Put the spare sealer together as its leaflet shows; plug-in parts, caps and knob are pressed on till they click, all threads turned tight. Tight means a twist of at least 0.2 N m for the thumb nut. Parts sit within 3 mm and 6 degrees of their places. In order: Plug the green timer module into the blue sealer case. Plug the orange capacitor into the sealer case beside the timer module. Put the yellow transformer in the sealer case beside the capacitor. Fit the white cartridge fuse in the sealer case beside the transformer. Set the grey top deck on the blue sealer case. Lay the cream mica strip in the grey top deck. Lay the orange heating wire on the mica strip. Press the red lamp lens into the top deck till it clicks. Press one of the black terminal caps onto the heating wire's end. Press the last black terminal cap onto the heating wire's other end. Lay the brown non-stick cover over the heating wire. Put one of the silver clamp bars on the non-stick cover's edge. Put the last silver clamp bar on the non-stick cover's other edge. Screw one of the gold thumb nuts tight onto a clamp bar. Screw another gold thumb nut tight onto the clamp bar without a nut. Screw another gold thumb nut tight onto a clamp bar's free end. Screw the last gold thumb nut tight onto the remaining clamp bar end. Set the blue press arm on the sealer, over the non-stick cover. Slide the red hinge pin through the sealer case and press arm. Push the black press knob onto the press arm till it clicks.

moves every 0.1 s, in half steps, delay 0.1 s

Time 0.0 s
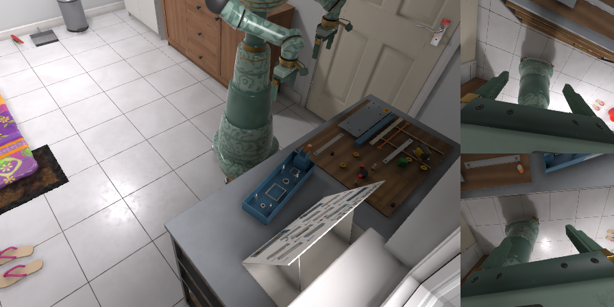C547 R559688515500600500434500425110e494604526 L609683584499600501434500425110e590625652

hold
Le517498504
L498498499e546496510
Le565492512
Le569486510
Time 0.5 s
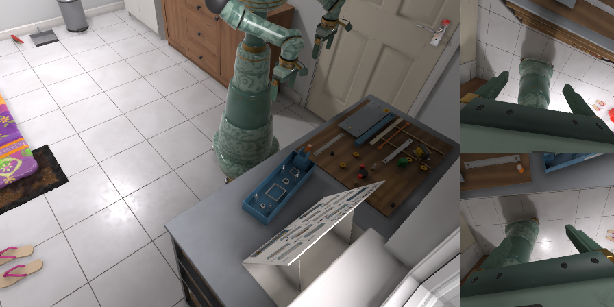C547 R559689515500600500434500425110e494604526 L609682583500600501434500425110e598624654

Le572480507
L500500500499500502500e571476502
Le569472498
R496498502 L500496500e563470495
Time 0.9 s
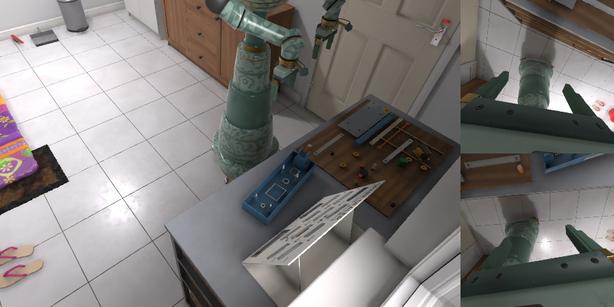C547 R559689514500600500434500425110e494604526 L609683583500600500434500425110e613619655

R477498502500504500500 L506480508e549476504
R452500502500510500500 L515460520
R425500503500514500500 L528436538500496500500
R405498505500518500500 L544420554500490500500
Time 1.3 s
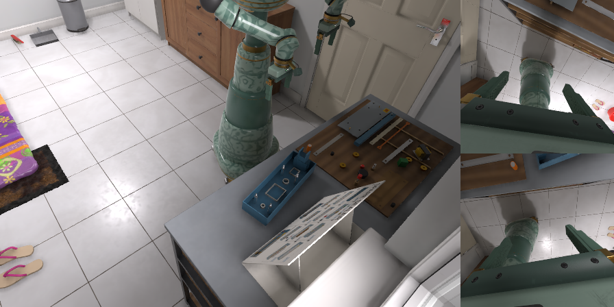C547 R550689515500600500429500429110e485602526 L613674588500600500435500424110e622615659

R398498504500520500500 L553416564500486500500
R394500503500520500500 L561416571501484498500
R397500503500520500500 L564418573503480497500
R397500503500520500500 L566418575503478497500
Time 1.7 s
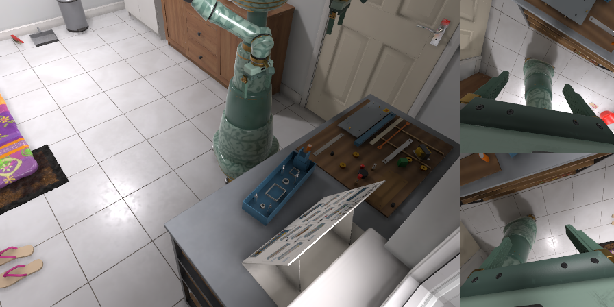C547 R527688515500600500419500441110e468593526 L625656602501600500445501417110e633608674

R394500503500520500500 L564418576501476498500
R394500503500520500500 L564420576500476497460
R395500504500518500500 L564424576500476497460
R394500503502520501500 L567424576500474497460
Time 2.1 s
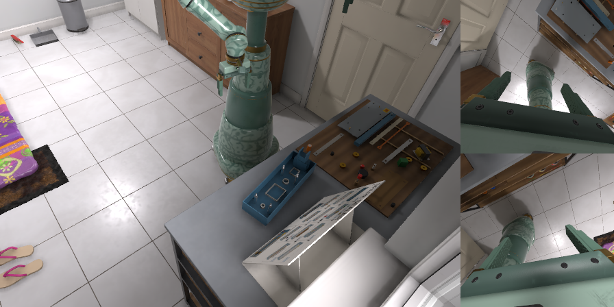C547 R504689516500600500411500454110e456580526 L639639618504600500460501408071e643594690

R394498503502520501500 L567424579501474498462
R392498502500520500500 L569424580501474498500e512422577
R395500502500520500500 L567426579500474497500e501424574
R402500502500518500500 L565428579500476497500
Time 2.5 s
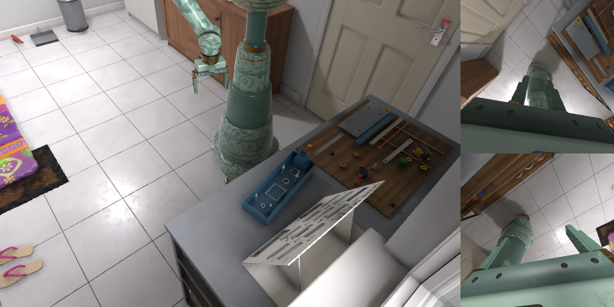C547 R481689516500600500405500468110e450568525 L653623635505600500479501402033e646577707

R422500503500514500500 L569428580500478497500
R448500501500510500500 L570428581500480497500
R475500502 L569432580500482497500
R490498500 L570436581500484497500
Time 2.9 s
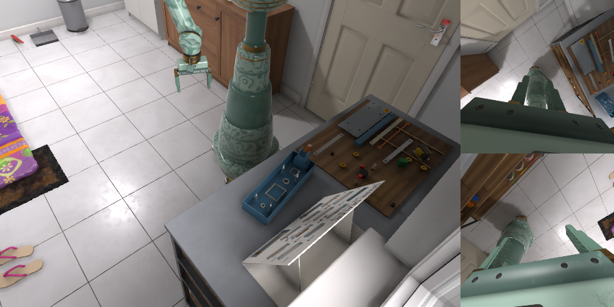C547 R469689517500600500403500475110e449564525 L668608652508600500494500400033e642558721

L566444580501488498500
L558456571500494500500
L545478552
L527498533
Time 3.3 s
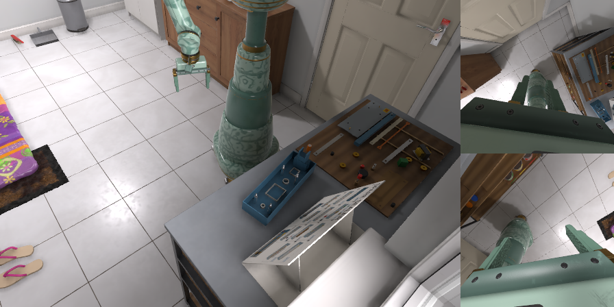C547 R469688517500600500403500475110e449564525 L680599667508600500500500400033e636544727

L511504515
L505502504
hold
hold
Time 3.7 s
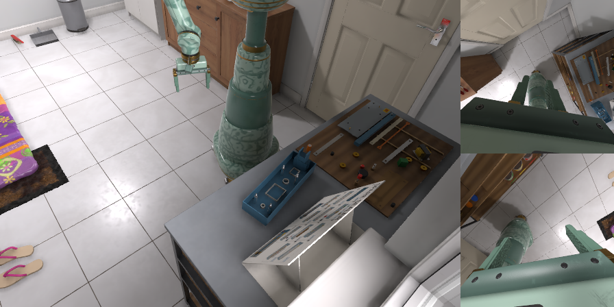C547 R469688517500600500403500475110e449564525 L682599669508600500500500400033e636543728

hold
R500504500 L499504502
R500510500e500510500 L498510499e500506500
R499516502e500516500 L498516499e501514498
R500522500e500522500 L499524502e500522500
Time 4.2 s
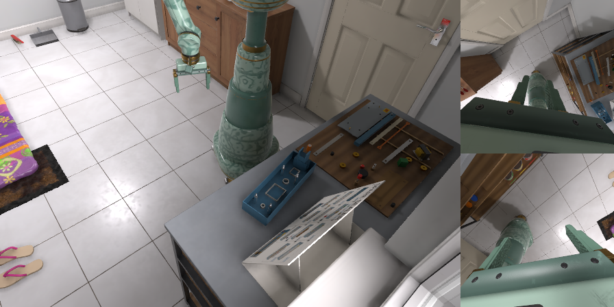C547 R469690517500600500403500475110e449566525 L682601669508600500500500400033e636545728

R500530500e500530500 L500528500e500526500
R500536500e500538500 L500536500e501530498
R500542500e500542500 L500542500e500532500
R500548500e500550503 L500548500e500534500
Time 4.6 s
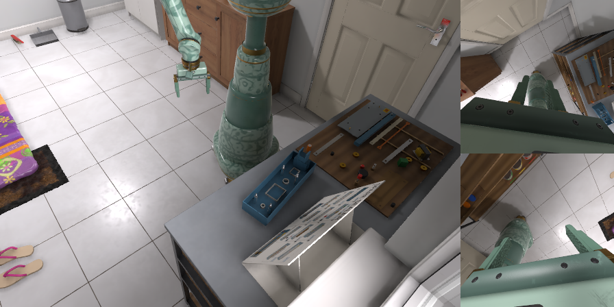C547 R469697517500600500403500475110e449574525 L682608669508600500500500400033e636551728

R500544500e500544503 L499542502e500532500
R499536502e500536500 L500534500e500528500
R500534500e500534500 L500534500e501530498
R500532500e500532500 L499534502e500530500
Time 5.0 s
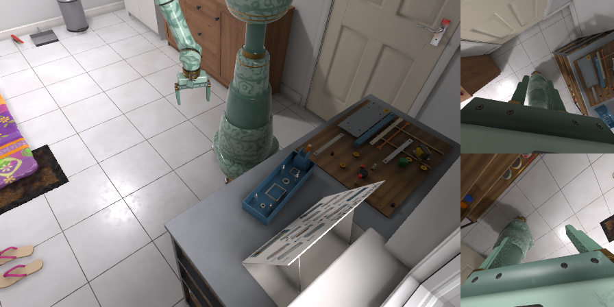C547 R469706517500600500403500475110e449583525 L682617669508600500500500400033e636558728

R500530500e500530500 L500530500e500528500
R500528500e500528497 L500528500e501526498
R500534500e500534497 L500534500e500530497
R500544500e501544498 L500544500e501536498
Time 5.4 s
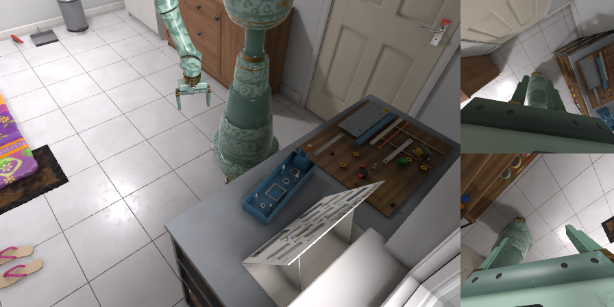C547 R469713517500600500403500475110e449590525 L682624669508600500500500400033e636564727

R500544500e500544500 L500542500e501536498
R500542500e500542500 L500542500e501534498
R499540502e501540498 L499542502e501532498
R500534500e501534498 L500534500e500528497
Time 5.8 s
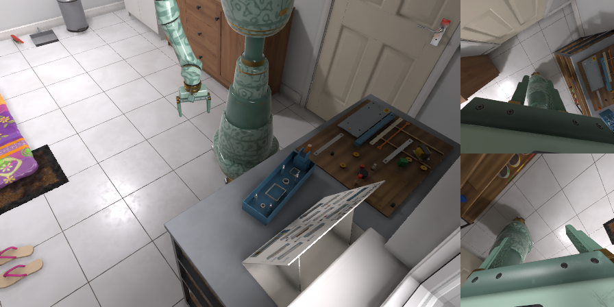C547 R469723517500600500403500475110e450600525 L682634669508600500500500400033e636572727

R498534499e501534498 L500532500e500528497
R499538502e501536498 L500538500e500530497
R500542500e501542498 L500544500e500532497
R500542500e503542497 L500542500e500532497
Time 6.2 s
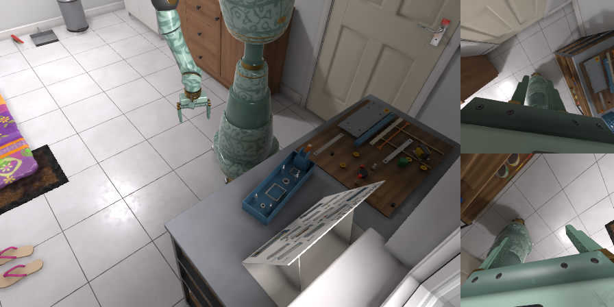C547 R469731517500600500403500475110e450608525 L682642669508600500500500400033e636578727

R500542500e503542497 L500542500e500530497
R500542500e503540497 L500542500e501530496
R499542502e503542497 L499542502e501530496
R500540500e503540497 L499542502e501528496
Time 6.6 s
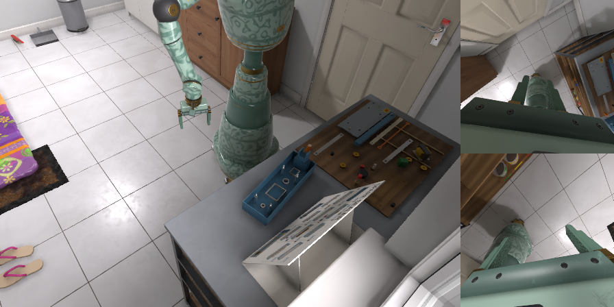C547 R469740517500600500403500475110e451617524 L682651669508600500500500400033e636585726

R500540500e503540497 L500540500e501528496
R500538500e503538497 L500538500e501526496
R500538500e503536497 L500538500e501524496
R500536500e503536497 L500536500e501522496
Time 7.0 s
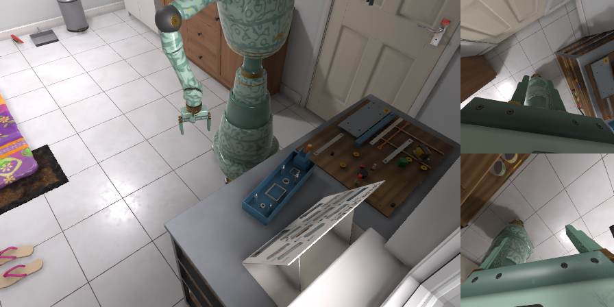C547 R469749517500600500403500475110e451625523 L682660669508600500500500400033e636590725

R499536502e503536497 L500536500e501522493
R499538502e504538495 L500538500502500501500e501524493
R500540500e505540494 L500540500e501526493
R501542498e504542495 L500542500e499526494
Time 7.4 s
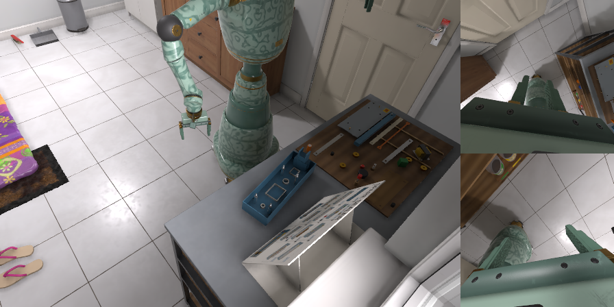C547 R469757517500600500403500475110e452633522 L682669669508600501500501400033e636596724

R500544500e504544495 L500544500e499526494
R499542502e505542494 L499542502e498524493
R500542500e505540494 L499542502e498524493
R500542500e505542494 L500542500e498524493
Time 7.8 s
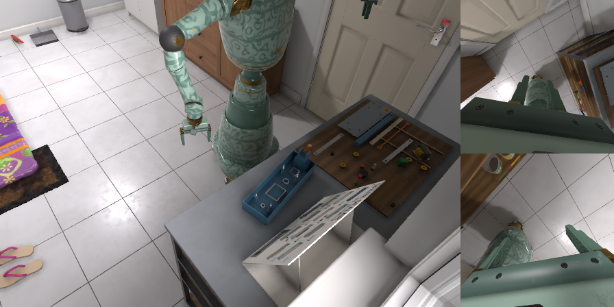C547 R469767517500600500403500475110e453642521 L682678669508600501500501400033e636601722

R501542498e507542495 L500542500e499522492
R500540500e507538495 L500540500e499520492
R500536500e505534494 L500534500e498518490
R500530500e509528489 L497530500e493516489
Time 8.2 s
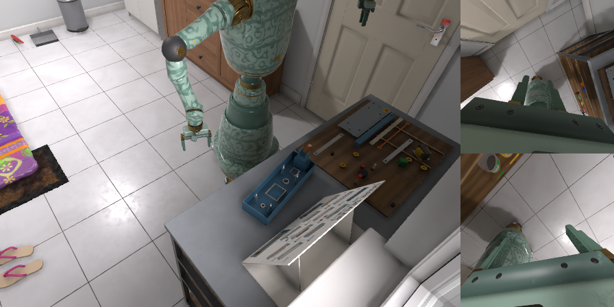C547 R469776517500600500403500475110e454651520 L682687669508600501500501400033e635606720

R500524500e509522489 L497524500e493512489
R501516498e505516494 L500516500e496504492
R497510500e501510498 L500508500498500499500e498496493
Le498494496
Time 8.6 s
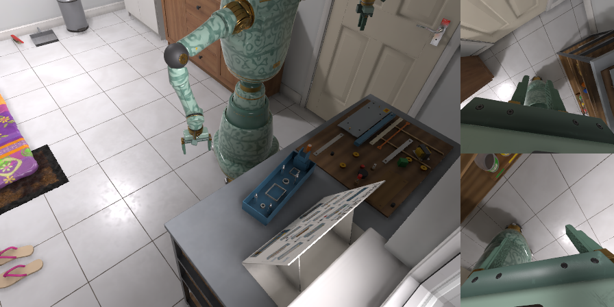C547 R469780517500600500403500475110e456654518 L682691668508600501500501400033e634607718

R499502502 L499502502
hold
hold
hold
